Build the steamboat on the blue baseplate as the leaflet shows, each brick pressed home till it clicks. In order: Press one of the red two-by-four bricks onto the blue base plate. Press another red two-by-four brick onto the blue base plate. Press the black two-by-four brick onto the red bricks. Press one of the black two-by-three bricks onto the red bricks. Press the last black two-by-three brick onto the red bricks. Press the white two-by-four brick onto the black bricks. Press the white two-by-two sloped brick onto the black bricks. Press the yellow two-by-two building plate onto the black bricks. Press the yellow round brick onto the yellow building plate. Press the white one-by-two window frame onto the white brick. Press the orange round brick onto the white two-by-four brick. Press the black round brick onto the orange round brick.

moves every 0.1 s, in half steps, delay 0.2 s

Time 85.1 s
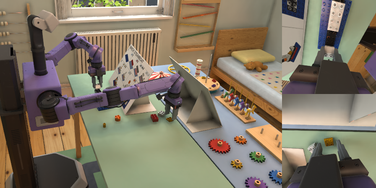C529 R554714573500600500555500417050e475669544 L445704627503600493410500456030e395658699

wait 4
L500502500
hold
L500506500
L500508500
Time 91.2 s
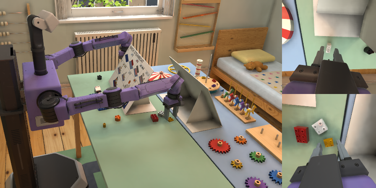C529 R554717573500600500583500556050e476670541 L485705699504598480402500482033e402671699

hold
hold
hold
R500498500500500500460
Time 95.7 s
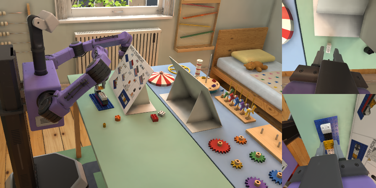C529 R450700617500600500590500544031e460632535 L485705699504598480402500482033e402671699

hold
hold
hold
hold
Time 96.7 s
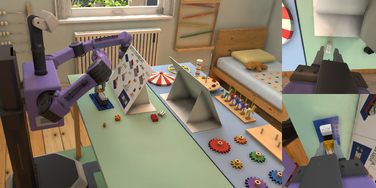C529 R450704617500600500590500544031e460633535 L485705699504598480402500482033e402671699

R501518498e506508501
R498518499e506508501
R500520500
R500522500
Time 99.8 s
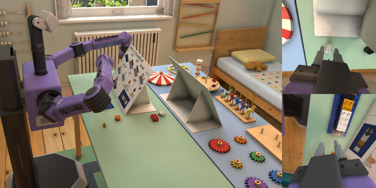C529 R458697582492599508563499578034e463645497 L485705699504598480402500482033e402671699

R525522360504450509500
R521544377503454511500
R516564402501458510500
R509570435500468507500
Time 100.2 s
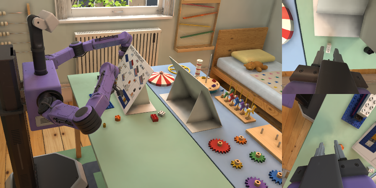C529 R462698560485599508542499591034e456658477 L485705699504598480402500482033e402671699

R506564464500478504500
R501544484
hold
hold
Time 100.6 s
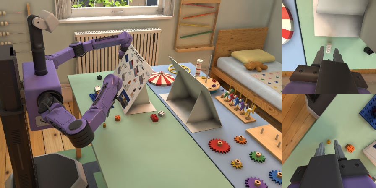C529 R464708550480598506526499597034e450668468 L485705699504598480402500482033e402671699

hold
R500502500
hold
R500504500
R500516500
R500530500
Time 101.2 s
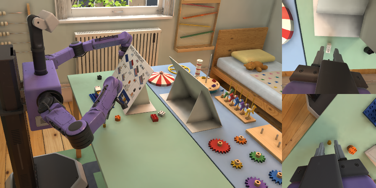C529 R464710550480598505525500597034e449669468 L485705699504598480402500482033e402671699

R500542500
R500542500
R500532500
hold
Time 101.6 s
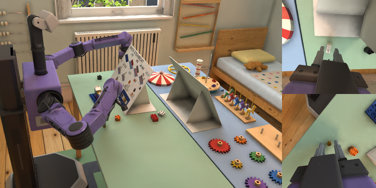C529 R464713550480598505525500597034e449670467 L485705699504598480402500482033e402671699

hold
hold
hold
R500500500500500500466
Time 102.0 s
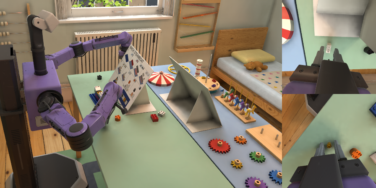C529 R464717550480598505525500597034e449671467 L485705699504598480402500482033e402671699

hold
hold
hold
hold
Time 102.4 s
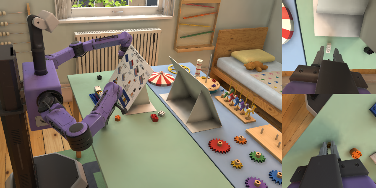C529 R464717550480598505525500597014e449672467 L485705699504598480402500482033e402671699

hold
R500478500500502500500
R500454504500508500500
R495418523500520500500
R491394549500532500500e527448533
R486388580500542500500e543428557
R481398608500546500500e550416575
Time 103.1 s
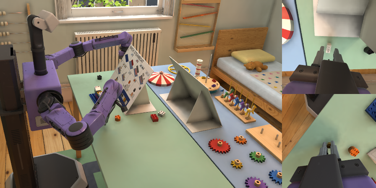C529 R464712550480598506528500596014e449670468 L485705699504598480402500482033e402671699

R476422631499548502500e555410595
R472444645502548501500e552412607
R470466655502548501500e547418618
R470482660503550499500e540426626
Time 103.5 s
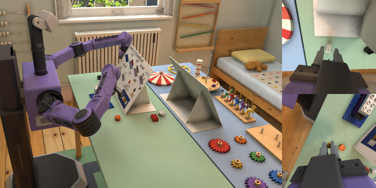C529 R462697564482598509549500587014e456658477 L485705699504598480402500482033e402671699

R471494663503550499500e533432633
R471500663503550499500e524438637
R473502659503548499500e513444639
R473504655503546499500e502452638
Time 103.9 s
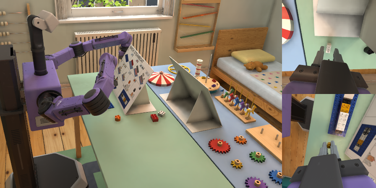C529 R457692587485598513569501572014e463646496 L485705699504598480402500482033e402671699

R477508634503542499500e496464622
R481516611503534499500
R487526574503524499500
R493534542503516499500
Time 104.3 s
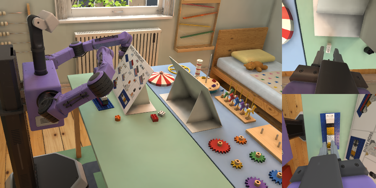C529 R453693610489598516584501554014e464637517 L485705699504598480402500482033e402671699

R497534520
R500530507
R501520503
hold
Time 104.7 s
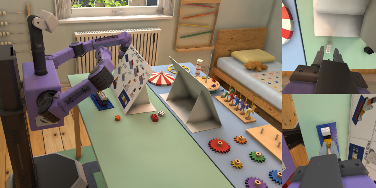C529 R451697619491598518590500544014e464636526 L485705699504598480402500482033e402671699

hold
hold
hold
hold
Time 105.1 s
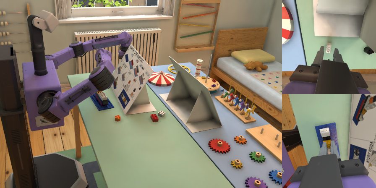C529 R451699620491598518590500544014e464637526 L485705699504598480402500482033e402671699

hold
R500508500
R500516500
R500522500
R500520500
R498518499
R498514499
